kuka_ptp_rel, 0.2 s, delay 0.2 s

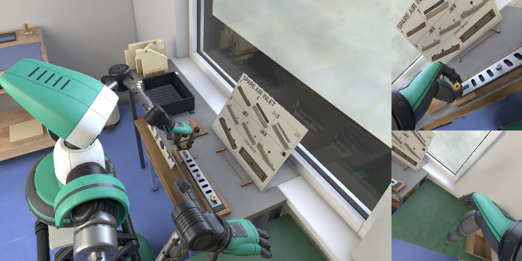R joints -55 82 119 103 96 -107 6, 329 -499 332, 0 0 -100, 100 0 0, 96, tips 15 -12 123, 21 106 124, 4 106 125, -13 107 122, -28 104 102. L joints 100 48 -86 134 56 -92 88, 432 83 83, 1 1 -100, -100 -6 -1, 13, tips 14 -32 124, 24 -58 126, 6 -61 125, -10 -43 56, -22 -42 51. Torso joints 218. Base. Camera 122 -771 981, 29 69 -67, 92 -39 0

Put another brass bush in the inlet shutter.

R: PTP_REL {A1 0.01, A2 0.06, A3 0.03, A4 0.07, A5 0.00, A6 -0.04, A7 0.11}
L: PTP_REL {A1 -0.24, A2 0.37, A3 -0.15, A4 -0.09, A5 -0.32, A6 0.42, A7 -0.28}
L: GRIP(0.5)
